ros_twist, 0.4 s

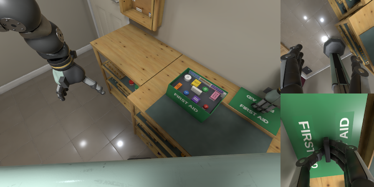R 437 -731 880, -3 4 -100, -65 76 5, 8, tips 0 -13 144, 23 12 147, 0 12 146, -23 12 147. L 409 208 1142, 0 0 -100, 0 -100 0, 126, tips 0 76 145, 23 -74 147, 0 -74 147, -23 -74 147. Base. Camera 126 -6 1546, 55 -2 -83, -5 -100 0

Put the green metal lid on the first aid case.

right_twist: {linear: {x: 0.002, y: 0.009, z: 0.138}, angular: {x: 0.00, y: 0.00, z: 0.00}}
right_gripper: {position: 0.000}
right_thumb: {thumb_x: 0.000, thumb_y: 0.000, thumb_z: 0.000}
right_index: {index_x: 0.000, index_y: 0.000, index_z: 0.000}
right_middle: {middle_x: 0.000, middle_y: -0.003, middle_z: -0.001}
right_ring: {ring_x: 0.000, ring_y: 0.000, ring_z: 0.000}
left_twist: {linear: {x: 0.000, y: -0.001, z: 0.000}, angular: {x: 0.00, y: 0.00, z: 0.00}}
left_gripper: {position: 0.126}
left_thumb: {thumb_x: 0.000, thumb_y: 0.000, thumb_z: 0.000}
left_index: {index_x: 0.000, index_y: 0.000, index_z: 0.000}
left_middle: {middle_x: 0.000, middle_y: 0.000, middle_z: 0.000}
left_ring: {ring_x: 0.000, ring_y: 0.000, ring_z: 0.000}
cmd_vel: {linear: {x: 0.000, y: 0.000}, angular: {z: 0.000}}
